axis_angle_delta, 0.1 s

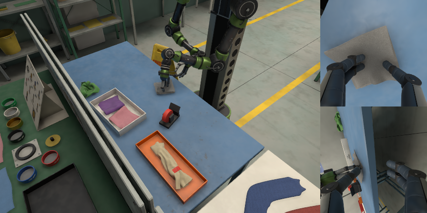R 299 -52 7, 87 0 -50, -50 0 -87, 59, tips 0 -39 145, 12 37 147, -12 38 146. L 488 29 19, 0 0 -100, 82 57 0, 40, tips 0 29 146, 12 -27 147, -12 -27 146. Base. Camera 1140 888 944, -40 -57 -72, -80 60 -3

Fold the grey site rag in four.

right position: 0.0 0.0 0.0; gripper: 6.0; thumb: 0.0 -0.1 0.0; index: 0.0 0.0 0.0; middle: 0.0 0.0 0.0
left position: -1.4 -0.5 -0.3; rotation: 0.00 0.01 -1.00 10.5; gripper: 4.0; thumb: 0.0 -0.1 0.0; index: 0.0 -0.1 0.0; middle: 0.0 -0.2 0.0
base: 0.0 0.0 0.0
